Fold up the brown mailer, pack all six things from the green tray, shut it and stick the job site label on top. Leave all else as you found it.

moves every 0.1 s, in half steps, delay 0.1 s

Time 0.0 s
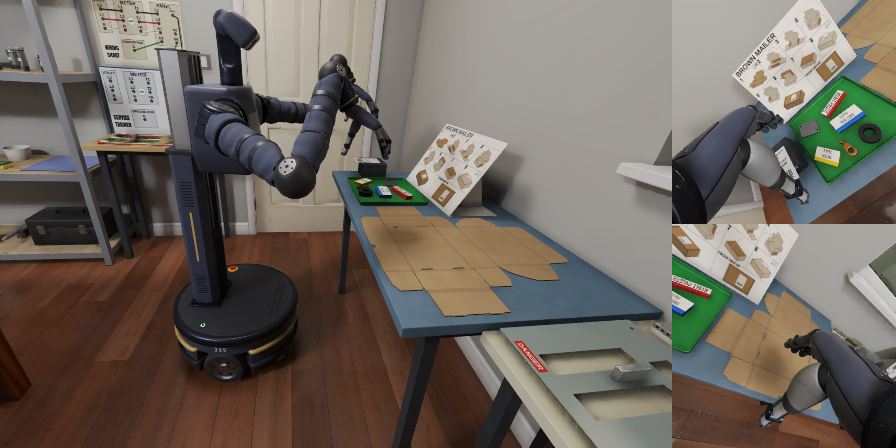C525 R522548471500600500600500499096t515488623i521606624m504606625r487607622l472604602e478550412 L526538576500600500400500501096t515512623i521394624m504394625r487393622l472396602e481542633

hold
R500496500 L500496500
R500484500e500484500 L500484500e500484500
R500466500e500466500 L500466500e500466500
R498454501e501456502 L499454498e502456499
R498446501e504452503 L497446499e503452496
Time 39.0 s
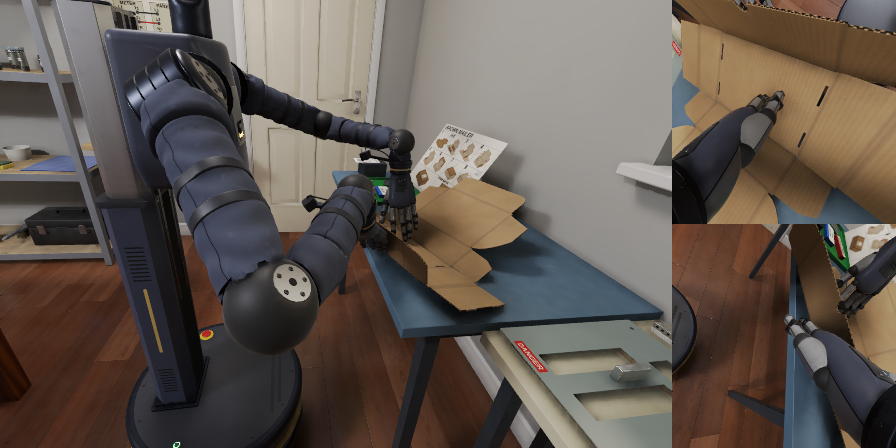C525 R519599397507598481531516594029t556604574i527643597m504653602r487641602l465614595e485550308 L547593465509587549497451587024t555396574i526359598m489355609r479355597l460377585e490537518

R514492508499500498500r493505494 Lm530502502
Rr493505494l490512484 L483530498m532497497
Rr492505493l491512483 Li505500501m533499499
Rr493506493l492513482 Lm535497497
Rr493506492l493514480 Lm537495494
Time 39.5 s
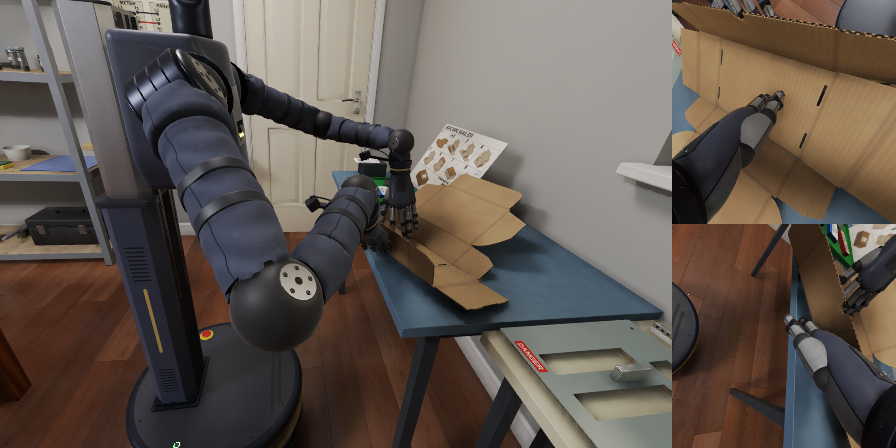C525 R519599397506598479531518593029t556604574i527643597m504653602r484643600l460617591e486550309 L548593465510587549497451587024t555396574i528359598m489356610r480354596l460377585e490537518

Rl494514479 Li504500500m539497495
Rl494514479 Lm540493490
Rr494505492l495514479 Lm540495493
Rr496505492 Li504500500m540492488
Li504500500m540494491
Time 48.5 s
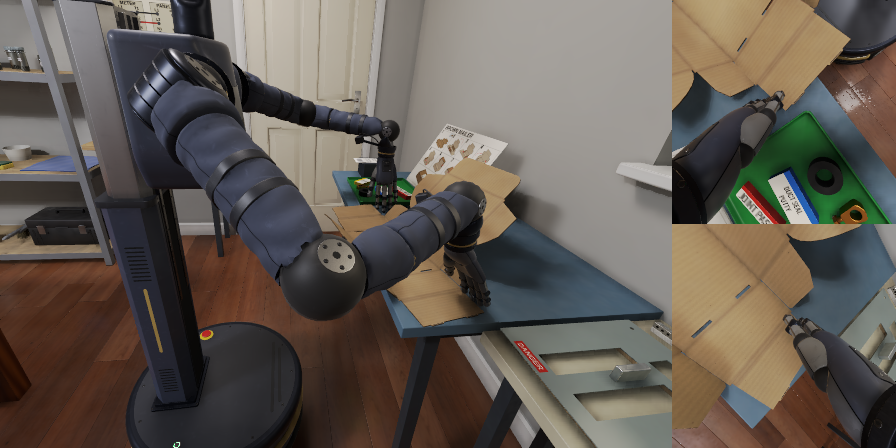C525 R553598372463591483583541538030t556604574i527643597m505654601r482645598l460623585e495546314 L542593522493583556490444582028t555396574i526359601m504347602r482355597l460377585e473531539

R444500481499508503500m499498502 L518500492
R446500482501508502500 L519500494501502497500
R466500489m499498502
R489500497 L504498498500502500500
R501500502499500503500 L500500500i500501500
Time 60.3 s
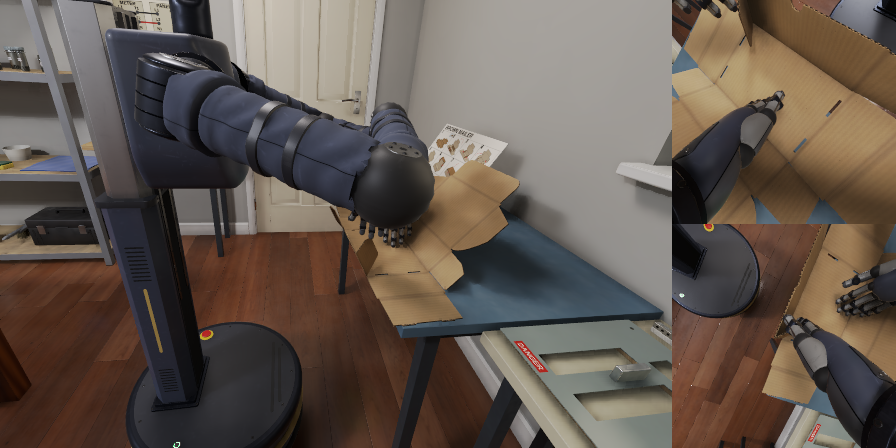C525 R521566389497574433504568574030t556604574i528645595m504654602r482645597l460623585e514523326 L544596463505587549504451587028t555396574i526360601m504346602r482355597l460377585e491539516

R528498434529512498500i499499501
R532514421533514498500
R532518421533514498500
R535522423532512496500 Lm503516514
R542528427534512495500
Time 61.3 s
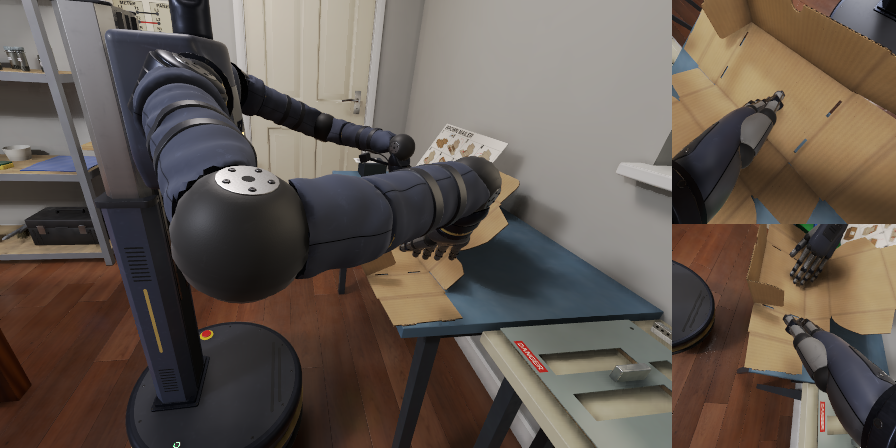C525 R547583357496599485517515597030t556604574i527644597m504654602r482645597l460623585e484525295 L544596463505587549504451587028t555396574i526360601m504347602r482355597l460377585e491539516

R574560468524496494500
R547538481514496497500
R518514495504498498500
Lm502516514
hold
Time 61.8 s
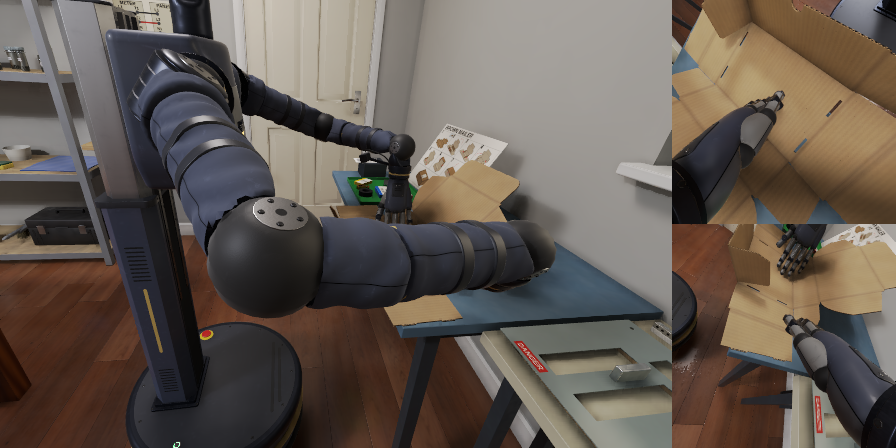C525 R557591353499600497515503599030t556604574i527644597m504654602r482645597l460623585e487530298 L544596463505587549504451587028t555396574i526359601m504347602r482355597l460377585e491539516

hold
hold
R537524518504496500500 Lm503515514
R569546535511492499500e560536558
R581556544512492500500
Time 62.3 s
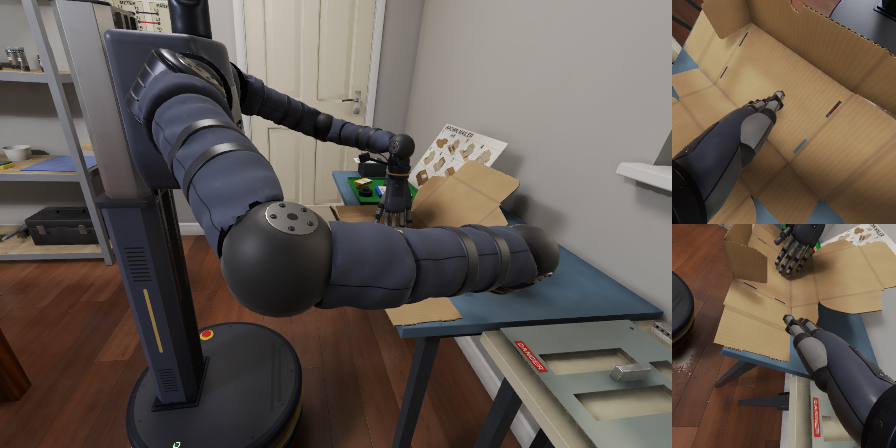C525 R564596356500600501512499599030t556604574i527644597m504654602r482645597l460623585e493534304 L544595463505587549504450587028t555396574i526359601m504347602r482355597l460377585e491539516

R579554543511492503500
R556546551505492513500
R529534557499494523500 Li500501500
R505520554495496523500 Li500497496
R482512551494494517500
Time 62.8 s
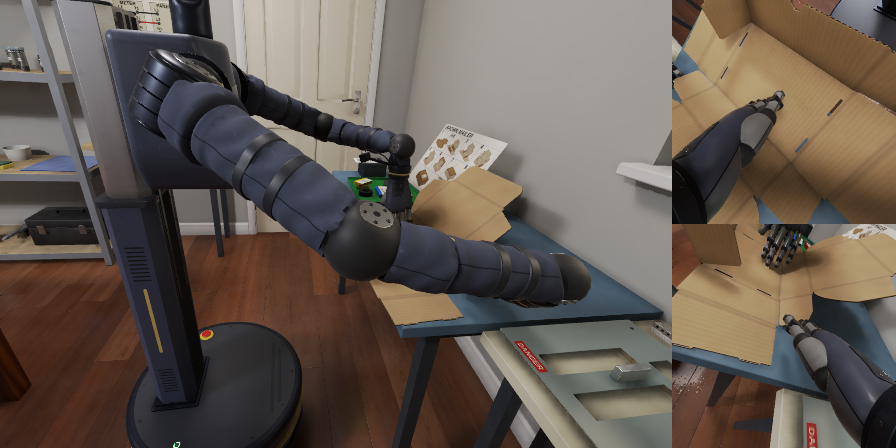C525 R576606368486599505508496600028t556604574i521640600m503653602r482645597l460623585e510540329 L544595463505587549504451587026t555396574i526361603m507350605r482355597l460377585e491539516

R465500535494494501500i504504496m502500500 Lm499512511
R451490518496494484500i507504496 Lm498511510
R446480509495494478500i506502497m505502497e446484411 Li501497496m495507506
R443472513489494481500m505503497 Li500501500m497506505
R444472522488498486500i502500500m505503497 Li501497496m496505504
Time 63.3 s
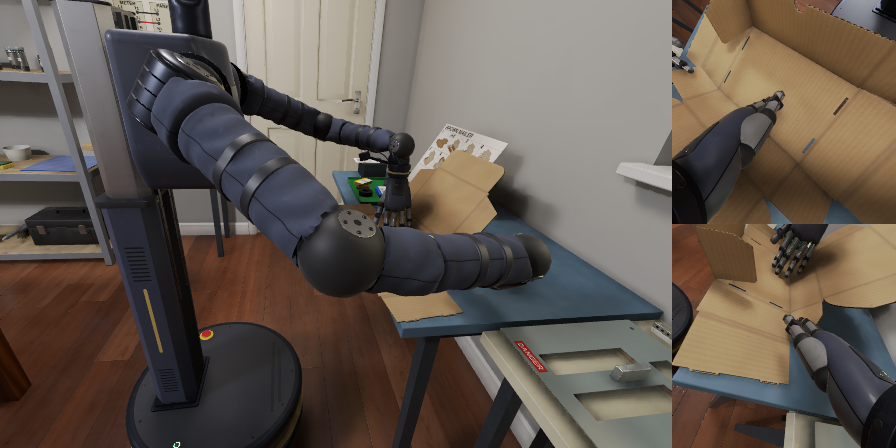C525 R565602373495600502506499600029t556604574i528644595m503652603r482645597l460623585e502540317 L544595464505587548505451587025t555396574i526359601m509353609r482355597l460377585e490539516

R444474526488506495500i499499501 Lm496504504
R442478527488512500500i498499502m504502498 Lm495504504
R443480529489514501500i497499502m505501498 Lm494505505
R450486537492516502500i496499502m507501498 Li500501500m494503503
R463492553496520502500 Li500497496m493502502
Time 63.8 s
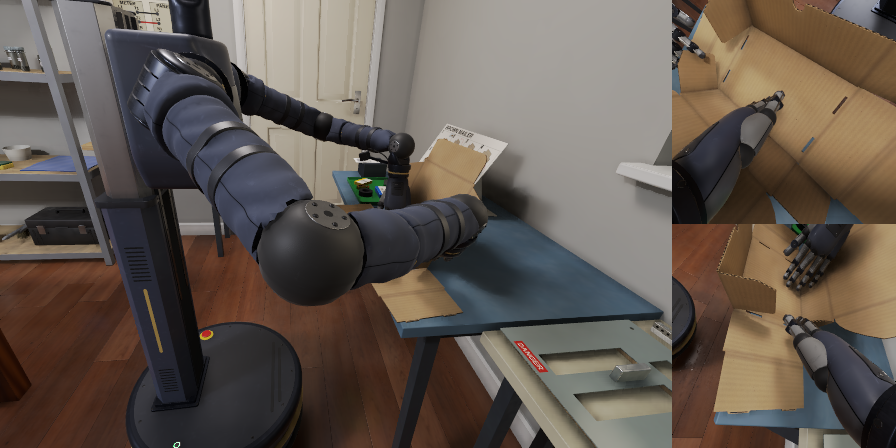C525 R548595381499599489518511598027t556604574i530645596m497649607r482645597l460623585e494533305 L544595464505587549505451587026t555396574i527360601m509352607r482355597l460377585e490539516

R478502563497522504500i495498502m510506493 Lm492501501
R492512564499522503500m512508492 Lm492500500
R502522558499522503500i493496505m514510490 Lm491500499
R509524554499524503500i493497504m512507492 L501528502518498504500m491501501
R510518543499520503500i499500500m507504495e520514528 Li500501500m490500500
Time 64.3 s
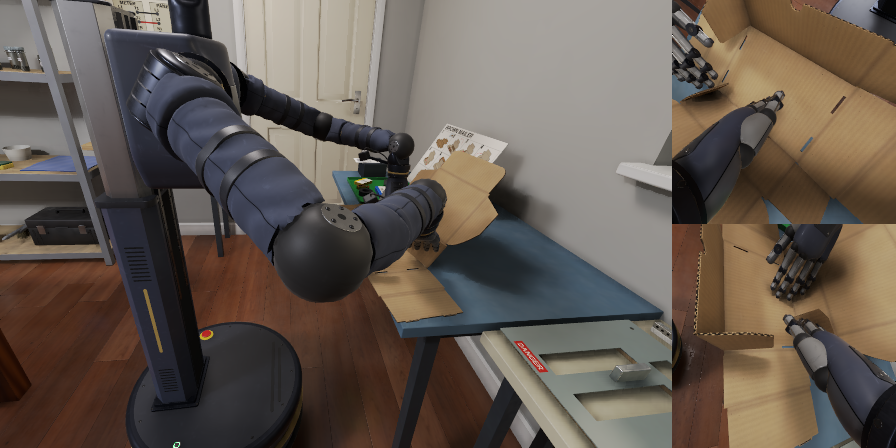C525 R544596395496599489538512592029t556604574i526643598m508653601r482645597l460623585e498536310 L543595465505587549505451587027t555396574i526359600m507350606r482355597l460377585e490539516

R507510521i501501499m505504495e513502516 Li500497496m490500500
R504494503500502500500m503503495 Lm489500500
R493466495m501502497
R484444493i501500500m498501498 Lm489501500
R480434493m497501500 Li500501500m489499497
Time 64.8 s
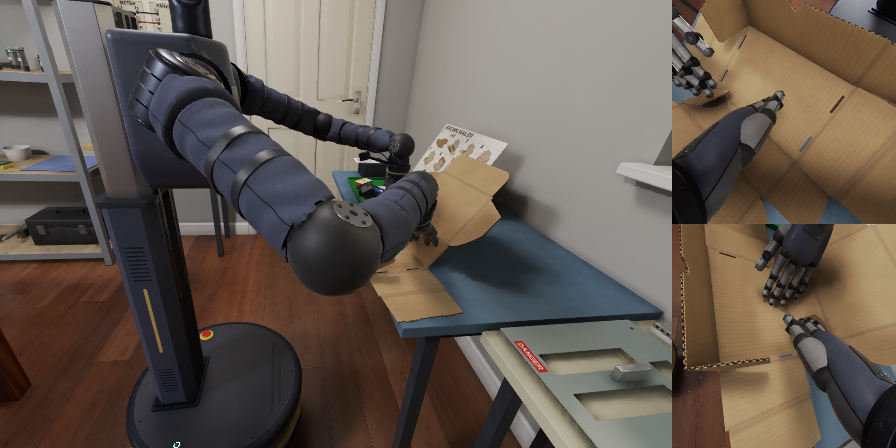C525 R543592399495599490544512589032t556604574i526644597m515658595r482645597l460623585e500536312 L543595465505587549506451587027t555396574i526359600m506349605r482355597l460377585e490538516

R484438495496496502500m493498504 Li501497497
R493446499489486504500m492496507 Li500501500
R501456502482480505500m493495507 Li501496495m493501500
R505468504480476504500 Lm494502501
R506474506480474504500m499499501
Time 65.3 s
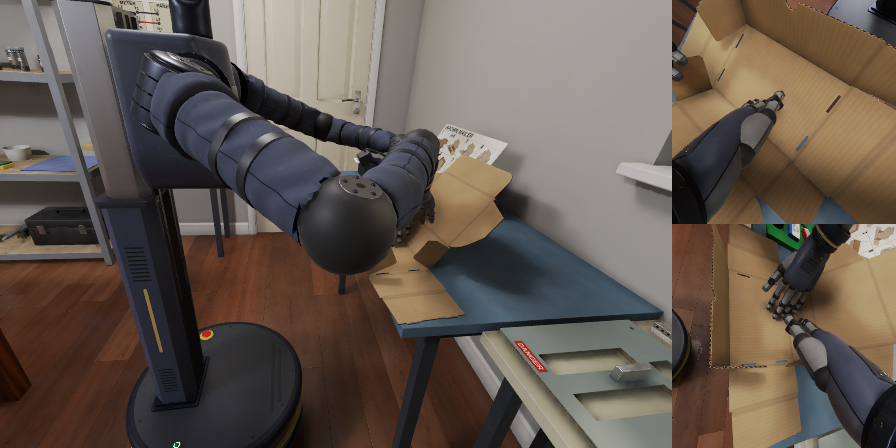C525 R540576399495597478532523592029t556604574i527643597m505654602r482645597l460623585e505528314 L543596465505587550506450586029t555396574i526360602m501345599r482355597l460377585e491539516

R507476505480474504500 Lm495504504
R509478504480474504500 Lm495505506
R507478505478474505500 Li500497496m496506507
R507476505478474505500m500499500
R507476505479476503500 Lm496503504
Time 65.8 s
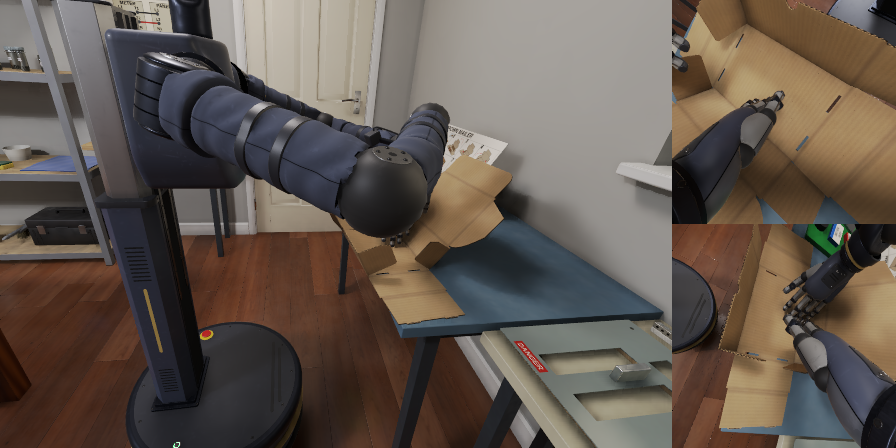C525 R540569399499592460510540591030t556604574i527643597m505654601r482645597l460623585e512524323 L543596464505587550506450586029t555396574i526360601m502345600r482355597l460377585e491539516

R507478505480476502500 Lm497503504
R506478503480474504500
R506482503482478505500 Lm497504505
R505490502
Re503492505 Lm497505506
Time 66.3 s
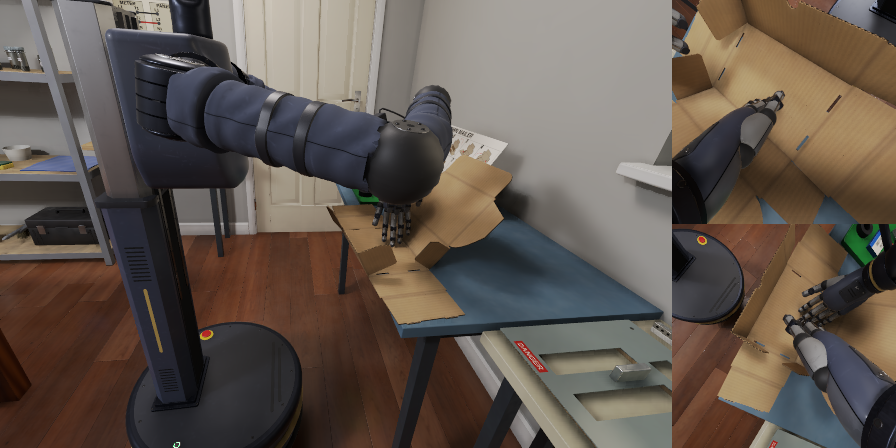C525 R541563400507583445489555583029t556604574i527643597m505653602r482645597l460623585e518519333 L544596465505587550505450586029t555396574i526360601m503345600r482355597l460377585e491539516

R505502497500500500500
Lm498505506
R505522502500498500500
R509562504500496500500 Lm498504505
R509598504500494500500 Lm498504504
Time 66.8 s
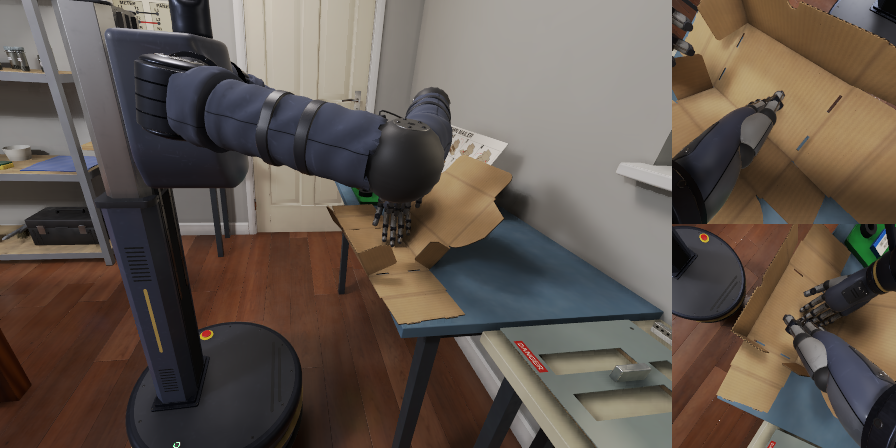C525 R542566400508583445489556582029t556604574i527643597m505653601r482645597l460623585e519519334 L544596464505587550505450586029t555396574i526360601m503345601r482355597l460377585e491538516

R507610501
R504604500e492540502 Lm498505505
R502588499 Lm498506506
R503572496 Lm498506507
R506556485 Lm498507507
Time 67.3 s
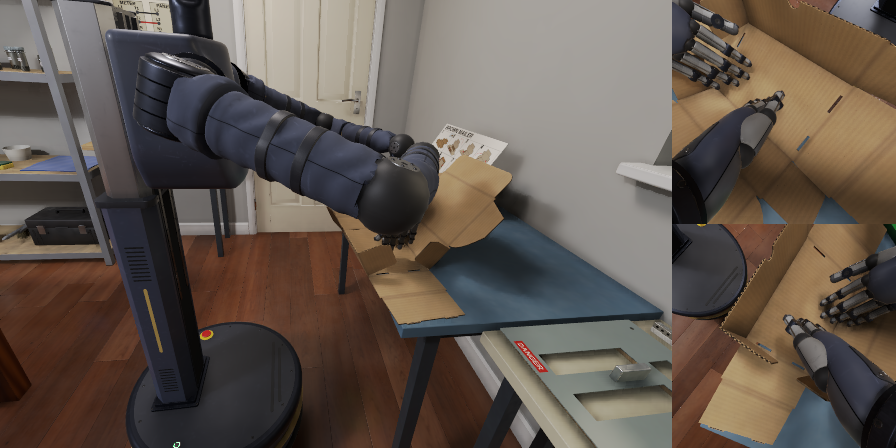C525 R543593400509583445487556582029t556604574i527643597m505653601r482645597l460623585e516532335 L544596464505587550505450587029t555396574i526360601m504345600r482355597l460377585e491539516

R508538482m500499502 L499514498m498507508
R503532485m498499502 L503494489
R502526492m498498503 L505466493m500506507
Rm497497505 L497432511510496501500e513460507
R497518499485500502500m496496506 L482410530501488502500m502497497e495454537
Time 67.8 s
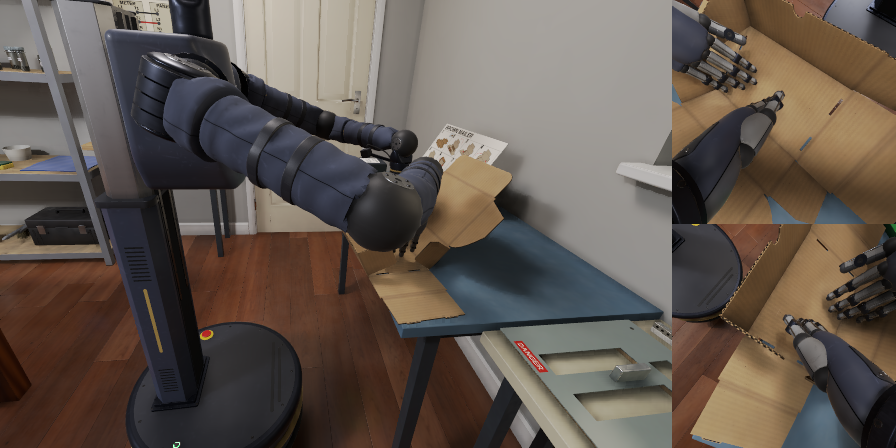C525 R544596398509587451487550585032t556604574i527643597m508659595r482645597l460623585e514533331 L543590463504584554505446584026t555396574i526359601m502352608r482355597l460377585e493537514

Rm495495507 L465412544493478499500m502495494
Rm495493509 L454424548488470500500
Rm495492510 L447436550487466501500m501497497
L442452548487466501500
Rm494492510 L432476551487466498500i500501500
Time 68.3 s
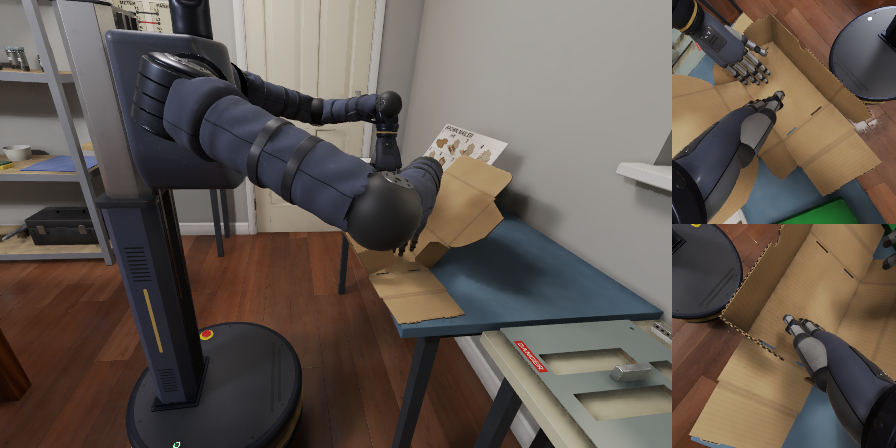C525 R544596399509587451486550586031t556604574i527643597m506657597r482645597l460623585e514533331 L529567475491589544481455587028t555396574i526359601m505346602r482355597l460377585e481528534

Rm494491510 L427494554487466498500i500497496
Rm494491510 L424502556487466498500
R500520496m494491510 L424506556488466495500
Rm495490510 L423508554488466495500
Rm494490511 L421512548487466498500i501497496
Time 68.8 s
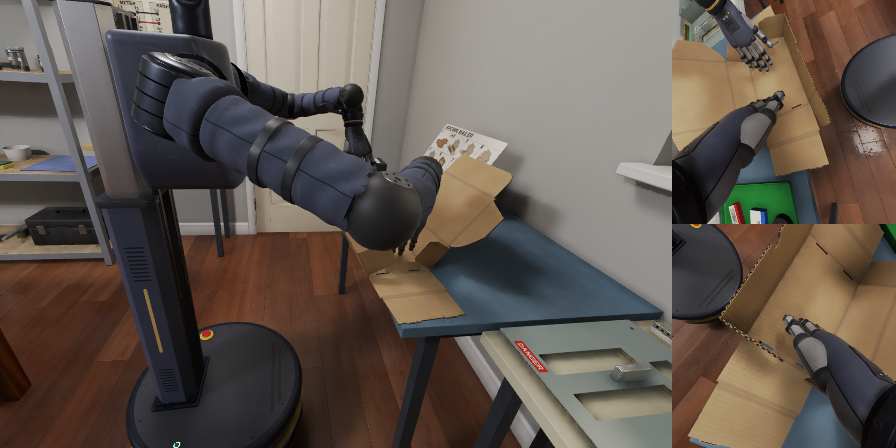C525 R543596399509587451486549586031t556604574i527643597m505656599r482645597l460623585e514533331 L507567490484594529451467581028t555396574i526359601m505346602r482355597l460377585e451526553

Rm494489511 L417524539487468501500i500501500
Rm494487513 L413536530485470502500i501497496
L414548518481472503500
Rm495486513 L415554508480474504500
Rm495486513 L416556505480474504500
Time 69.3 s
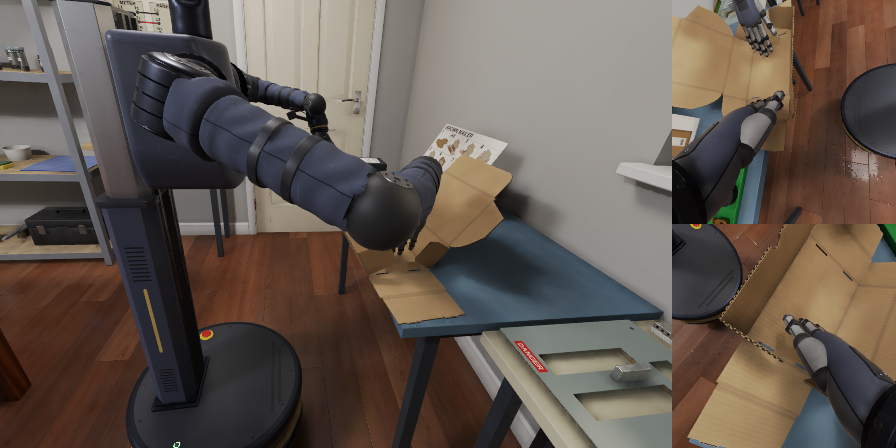C525 R543596399509587452485549586030t556604574i527643597m504655600r482645597l460623585e514533331 L485576496478597511432477569028t555396574i527360601m505346602r482355597l460377585e423515558

L429548505483478502500i500501500
L464526501i500497496
hold
Rm495486514 L504502500499500503500
Rm495486514
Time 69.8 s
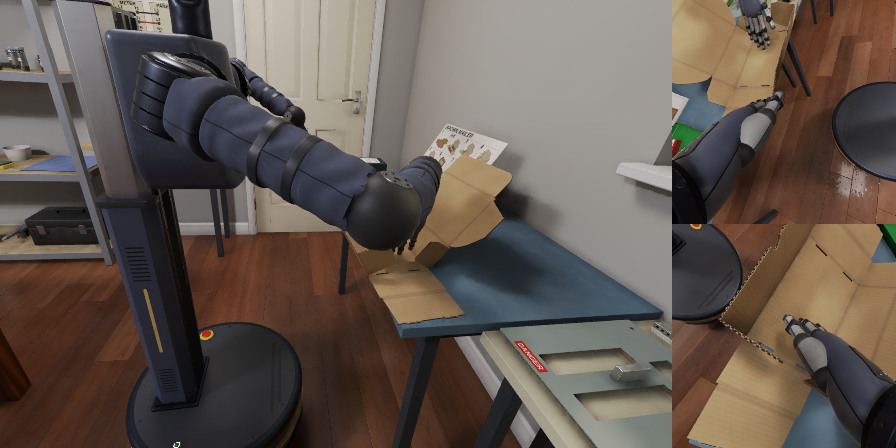C525 R543596399509587452485549586030t556604574i527643597m504655600r482645597l460623585e514533331 L472583496477597499424482562028t555396574i526360601m505346602r482355597l460377585e408502557

hold
Rm495485514 L505500502500500500500i500501500
Rm495485515 L504502500i500497496
Rm495484515 L501510493502498508500
L496520484506496519500
Rm496484516 L496528472509494525500
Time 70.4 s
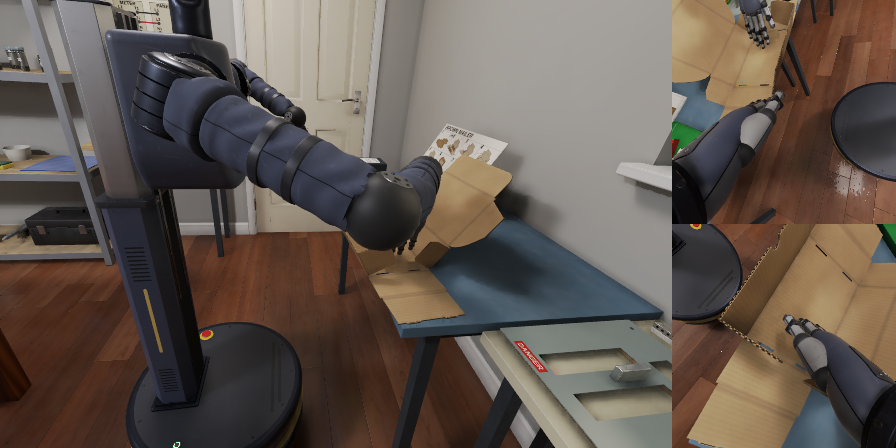C525 R543596399510587452485549586030t556604574i527643597m504655600r482645597l460623585e514533331 L472584495474597499424480562028t555396574i526360601m505346602r482355597l460377585e409503557

Rm496484516 L498532460514494525500i500501500
Rm496484516 L504532450516498521500i501498497
Rm496485515 L509530442513500516500i500501500e586584491
Rm496486514 L517520447513500507500i501495494
Rm496485514 L527508462515502498500
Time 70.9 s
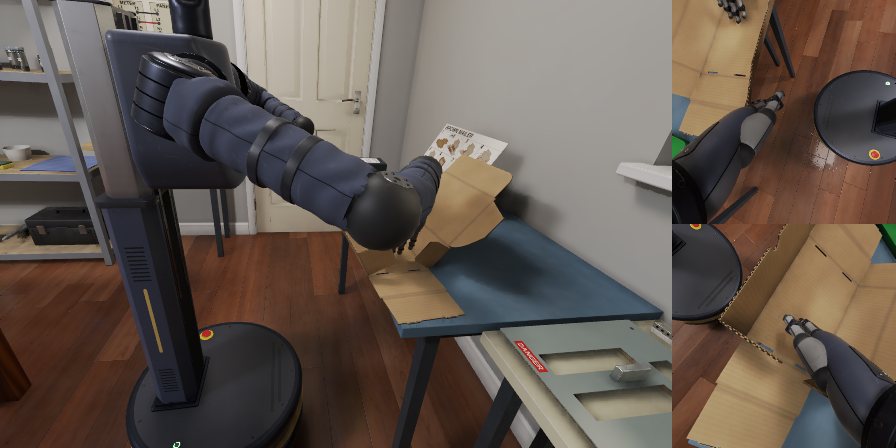C525 R543596400510587452485549586030t556604574i527643597m504654602r482645597l460623585e514533331 L470592484455589508428458556028t555396574i526361602m505346602r482355597l460377585e428524557

L537490484514504492500
L546476509514504488500
Rm495485513 L553468517511506487500i500501500
L558468514510512490500
Rm496484514 L560470506511516499500
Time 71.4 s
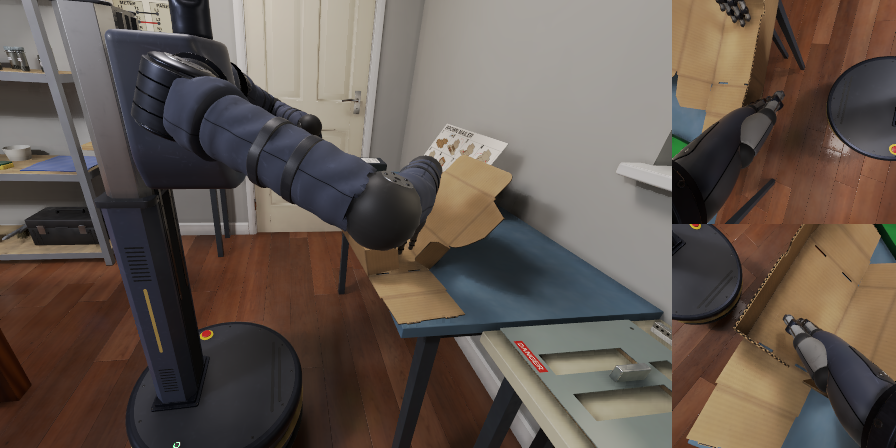C525 R543596400510587452485549586030t556604574i527643597m504654602r482645597l460623585e514533331 L480588482462590521426457552029t555396574i527359600m505346602r483356598l460377585e441531554

Rm496483515 L564472496510520506500i500495494
L567480488510522510500
L569490485511522512500r499498499
L563494477511522512500m499496495r500499500
L552494469514524513500i500501500
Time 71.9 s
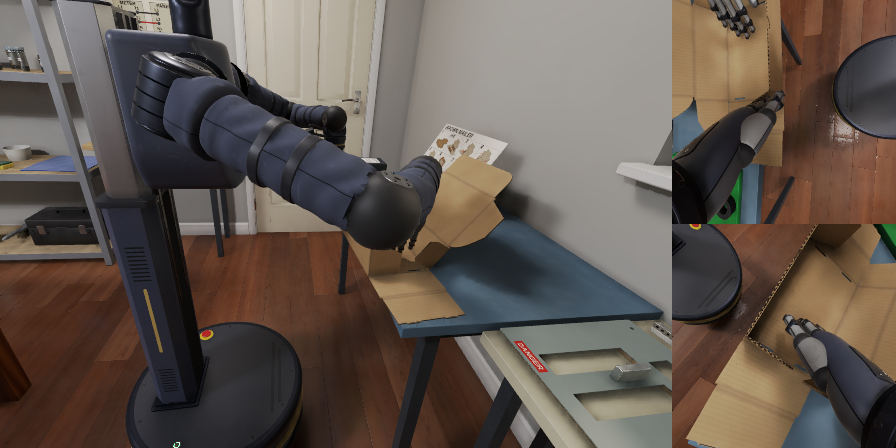C525 R543596400510587452485549586029t556604574i527643597m504654601r482645597l460623585e514533331 L498582481463584539441446561027t555396574i526360601m505349605r482354597l460377585e464535544

L536496457516526512500i501495494m499496495
L522500449516528512500i503493491m500501500
Rm496483515 L503506448515526510500i503492489m500502502e562494447
L487512452511522508500i503494491e550484459
L488512470506514503500i503495492e529488475
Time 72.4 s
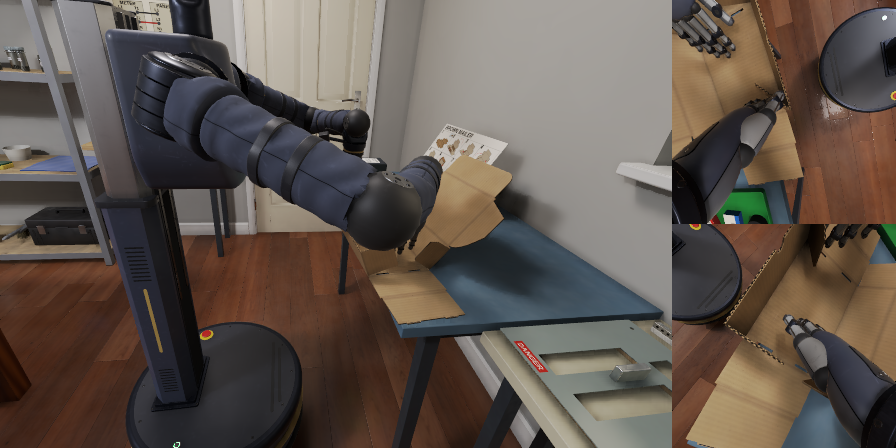C525 R543596400509587452485549586029t556604574i527643597m504654601r482645597l460623585e514533331 L503581470466573559463432563029t555396574i526359600m504347601r482355598l460377585e483534529

L496504489i503496493e510494490
Rm496483516 L502476499i502497494e508472502
L503444501i502497494e516438507
L505428504498500501500i501501498e512422514
L502428512495498498500i501500497e495440521
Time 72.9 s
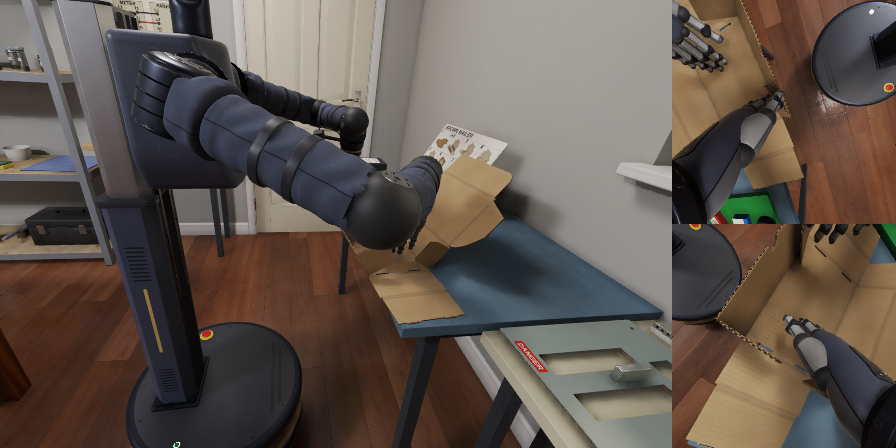C525 R543596400509587452485549586029t556604574i527643597m504654602r482645597l460623585e514533331 L502573468468572561466431564030t555396574i528356596m504347602r482355598l460377585e486523530

L502456540487494493500i499500499e456472552
Rm496482516 L499492569477488488500i499500501
L498510583472486483500i499500502
L499516585471486481500
Rm496482516 L504520585471488481500
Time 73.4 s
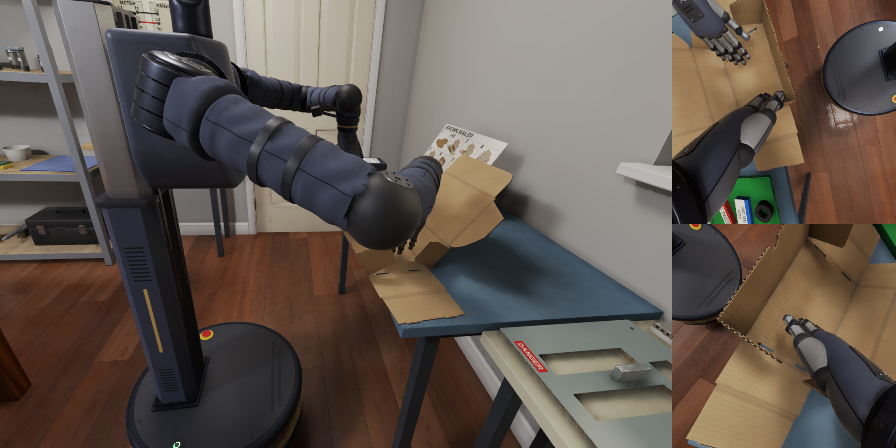C525 R543596400510587452485549586029t556604574i527643597m504653602r482645597l460623585e514533331 L501567482473585544453448571030t555396574i527356596m504347602r482355598l460377585e462520549

L508524585472488483500
L522538581472494483500
L543552577475500484500
L554560573478502485500
L558562568478504485500
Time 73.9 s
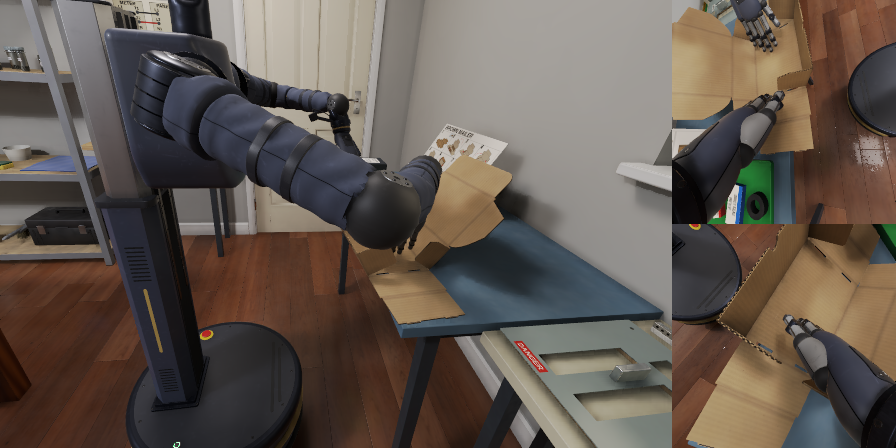C525 R543596400510587452485549586029t556604574i527643597m504653602r482645597l460623585e514533331 L506576501484596521443473578030t555396574i527356596m504347602r482355598l460377585e438519557

L557562567479506482500
L556560565480506484500
L540542544487504489500
L518518515
L504504500
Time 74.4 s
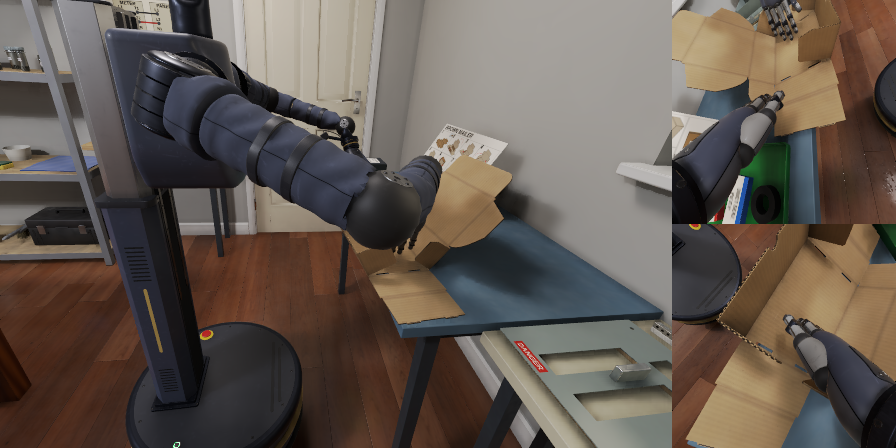C525 R543596400510587452485549586029t556604574i527643597m505653602r482645597l460623585e514533331 L520591518498600503444496583030t555396574i527356596m504347602r482355598l460377585e437523557

hold
hold
hold
L504502500
L506502499
hold
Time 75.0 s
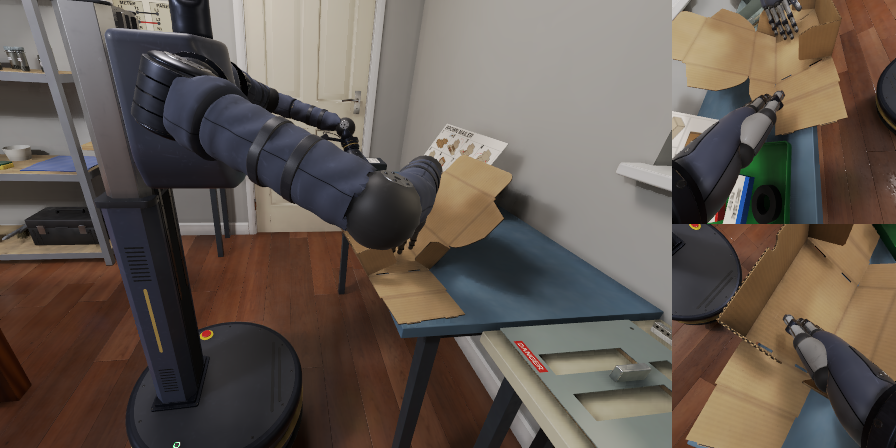C525 R543596400510587452485549586029t556604574i527643597m504653602r482645597l460623585e514533331 L520591518498600503444496583030t555396574i527356596m504347602r482355598l460377585e437523557

hold
L542526497495504498500
L578548496491508496500
L591556495488510495500
Rm496482515 L589554492489508497500
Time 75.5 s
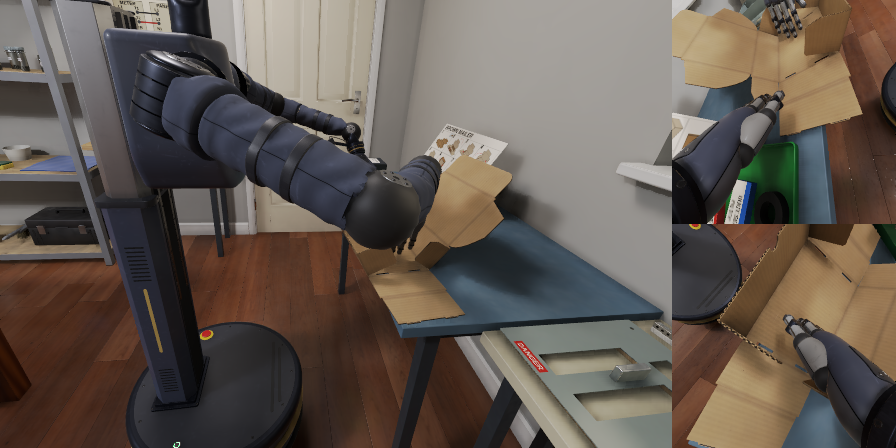C525 R543596400510587452485549586029t556604574i527643597m504653602r482645597l460623585e514533331 L528596517500600500447500585030t555396574i527356596m504347602r482355598l460377585e444528554

L571546475489508506500
L547536458491506516500
L523520451497504515500
Rm497484514 L498508446503506510500
L471492456509504495500m502499499e476482522
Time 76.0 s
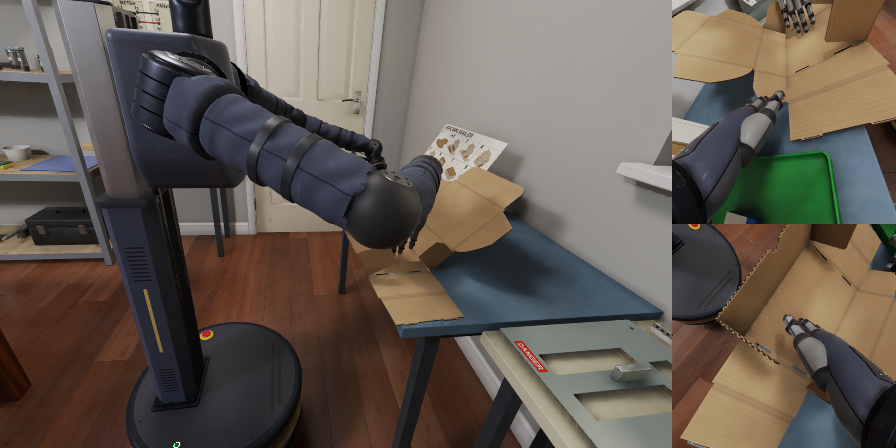C525 R544595400510587452486548586028t556604574i527643597m503651604r482645597l460623585e514533331 L543606510493599490451505587029t555396574i525357598m502348603r482355598l460377585e463539542

Rm497486512 L453476464512504484500m504496496
Rm497486512 L448468460515504490500m505496496
Rm497487512 L453468453515502498500m505497497
Rm498487512 L459472452513494502500
Rm498487512 L461478451510490506500m503498498
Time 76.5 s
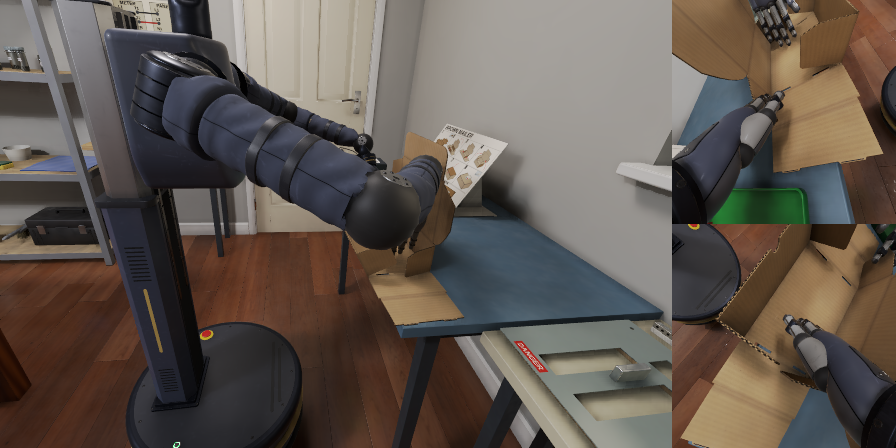C525 R543595400510587452486548586028t556604574i527643597m503651604r482645597l460623585e514533331 L533600499498600501453498588030t555396574i527356596m503346601r482355598l460377585e454533549

Rm498487512 L463480445508488507500m505498497
Rm498488512 L467482440507486505500m506495494
Rm498488511 L481488433505482504500i498501501m511495495r500503503
L499496428501480502500i497501501
L514508430499480503500m516492491r501500499
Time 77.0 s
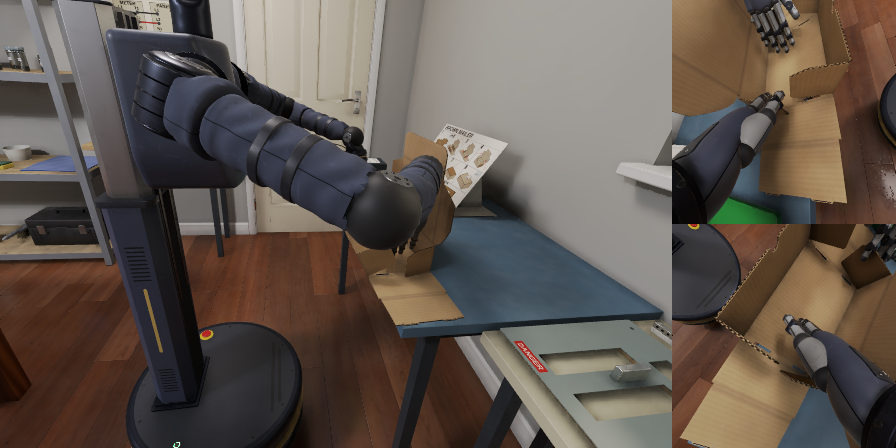C525 R544595400510587452486549586028t556604574i527643597m504651605r482645597l460623585e514533331 L524595486493599509439488578027t555396574i530355594m493354610r481355598l460377585e454530550

L523518439499480503500i495504505m517489488
Rm499489509 L527522446499480503500i494506508m518486485e544522471
Rm501490509 L528524455500482504500i493508511m514486485r501494493
Rm502492508 L520520471500492504500i493510514m514484482r501492490
Rm502493507 L507512484i493513517m513482480r502491489
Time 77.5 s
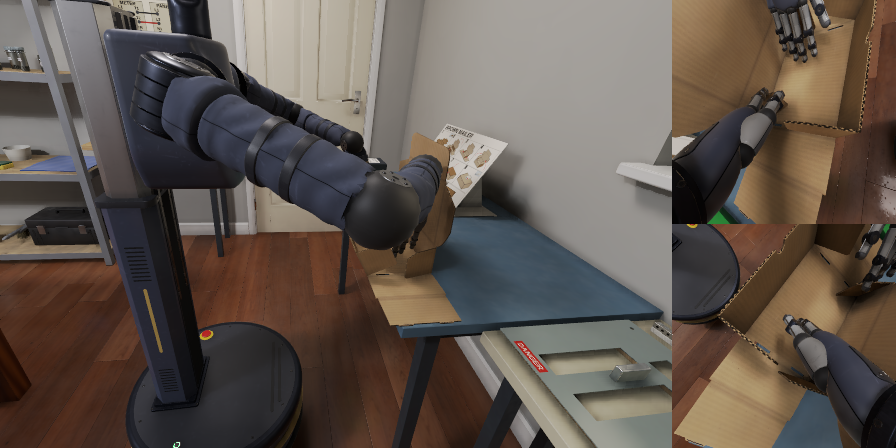C525 R544595399510587452487549586027t556604574i527643597m499649607r482645597l460623585e514533331 L529596471493600506421491560027t555396574i529348584m505361613r481363606l460377585e463536544

Rm503493506 L495488491504506507500i494516520m510481479r502490488
Rm504495504 L488460491i494517521m508479477r503490487
Rm504496504 L485440490i496517520m508479476r503491487
Rm505496504 L482438496501504502500i501501501m503490485r500499498
Rm505495505 L481448511495510496500i504494494m494500503r499500499
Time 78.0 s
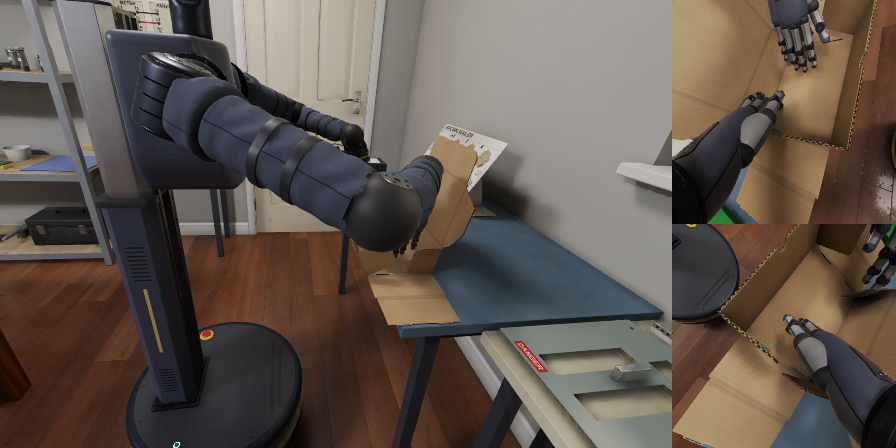C525 R544595399510587452487548587028t556604574i527643597m501650605r482645597l460623585e514533330 L526588469491599507422489561030t555396574i522363603m516340590r484354597l460377585e464533545

Rm506496504 L485462522488516491500i504493493m489505510r498501502
R495524498m506496504 L489476529483520486500m489507513
Rm507496504 L491486530482522485500i501498498m493507510
R494526497 L494492531482522485500m496505506
Rm507497503 L497494527483520486500
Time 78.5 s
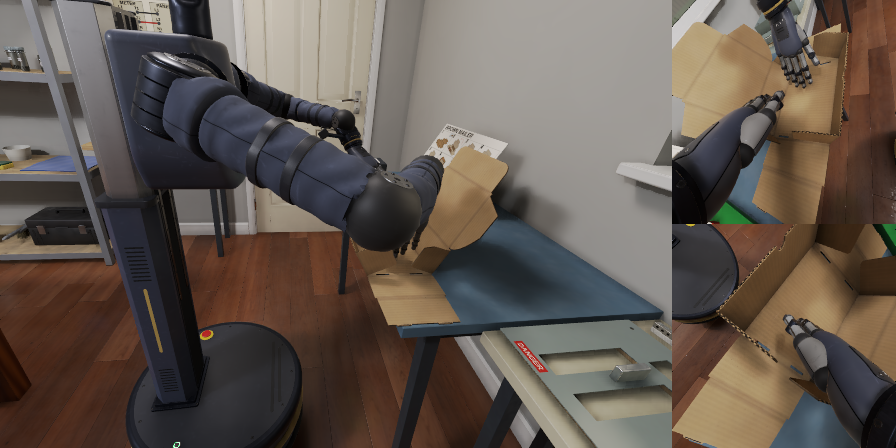C525 R544595399510587452488549586028t556604574i527643597m503651605r482645597l460623585e514533331 L522578474502600497431504573031t555396574i527357597m506343598r482355597l460377585e451527552

R493526495 L501496518491512491500
Rm507498503 L504500507496504497500
Rm507498502
Rm507499501
Rm506498502
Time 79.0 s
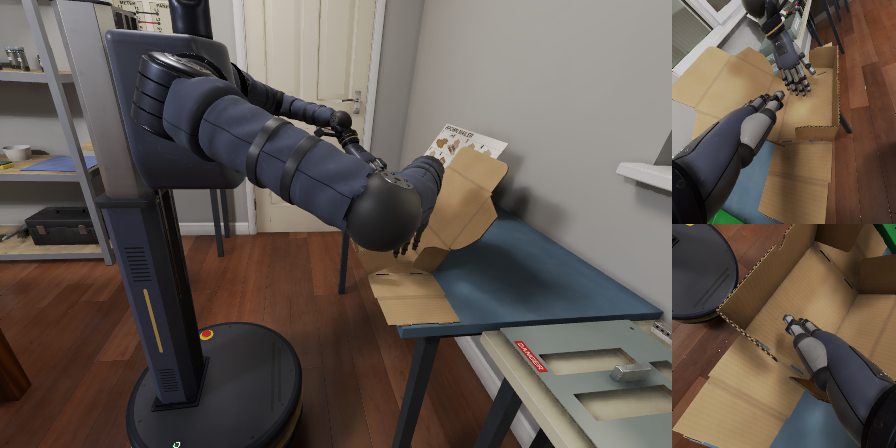C525 R545595398510587452489549586029t556604574i527643597m504652604r482645597l460623585e514533330 L521577477509599489439514578030t555396574i527356597m504347602r482355597l460377585e445525555

Rm506498501
Rm506499501 L502504504
hold
Rm506498502
R490524499m506499501
hold
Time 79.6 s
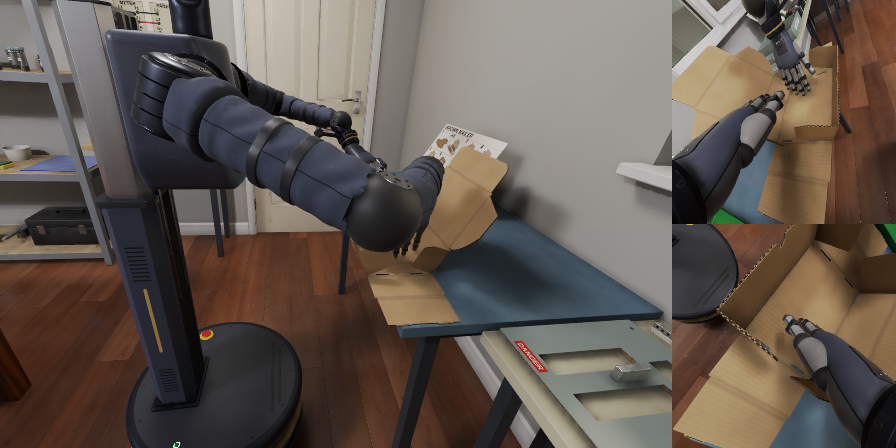C525 R545595398509587452489549586029t556604574i527643597m504653603r482645597l460623585e514533330 L521577477508599489439514578030t555396574i527356597m504347602r482355597l460377585e445525555

hold
L518504495487506505500
L532506487473512508500
Rm507499501 L539508483466514509500
L539508483466512509500
L537508484467512511500
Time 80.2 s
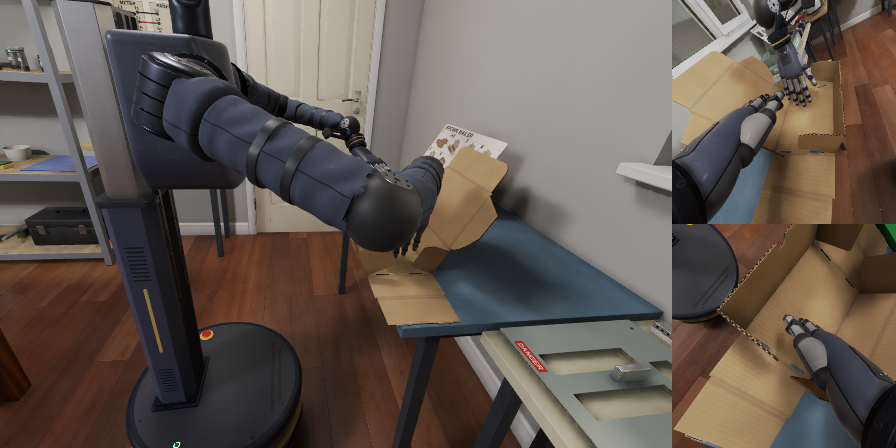C525 R545595398509587452489549586029t556604574i527643597m504653602r482645597l460623585e514533330 L526577474502596473444524579030t555396574i527356597m504347602r482355597l460377585e449529552

L537508484467514511500
L538510481467514511500e542542465
L539516480468512513500e546542459
L545524478470510516500e556544448
L545536478474508519500
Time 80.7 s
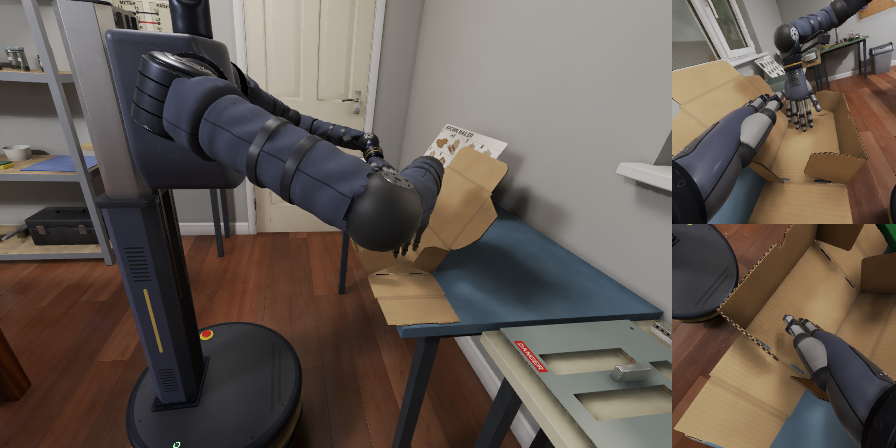C525 R545595398509587451489549586029t556604574i527643597m504653602r482645597l460623585e514533330 L535579467487583445450542576030t555396574i527356597m504347602r482355597l460377585e460541543

Rm507500500 L532550480483504519500
L516560484493500516500
L497558490501500506500
L481548495503500494500
L470538491502500483500
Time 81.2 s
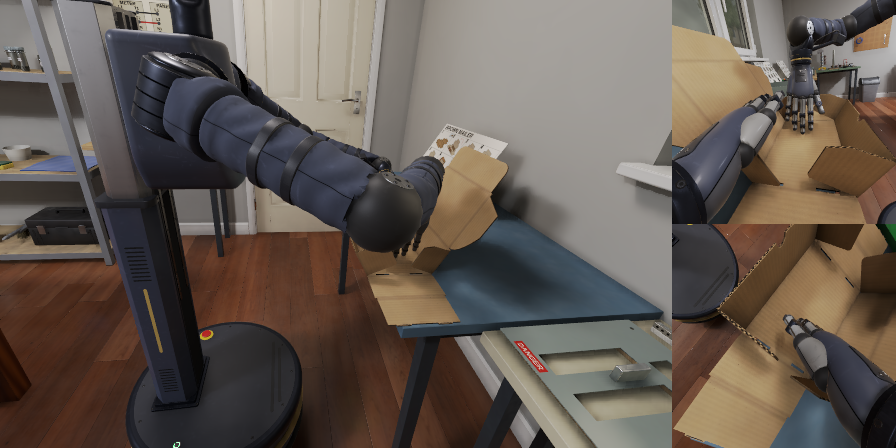C525 R545596398509587452489549586029t556604574i527643597m505654602r482645597l460623585e514533330 L540593462475573436447545572030t555396574i527356597m504347602r482355597l460377585e468552531

L465530490502500478500
L462528489502500483500e462508519
L465522490501500490500
L474502494l501501501
Rm506499501 L483476498502500499500
